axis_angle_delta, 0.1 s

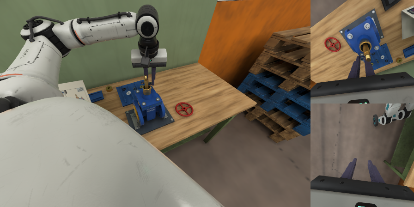R 382 -588 1128, 0 0 -100, 40 92 0, 45. L 435 341 1011, 17 17 -97, -69 72 0, 16. Base. Head 40 49. Camera 130 50 1330, 50 43 -75, 64 -76 0

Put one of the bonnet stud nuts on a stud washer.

right position: 0.0 0.0 0.0
left position: 0.0 0.1 -1.1; gripper: 1.0
base: 0.0 0.0 0.0
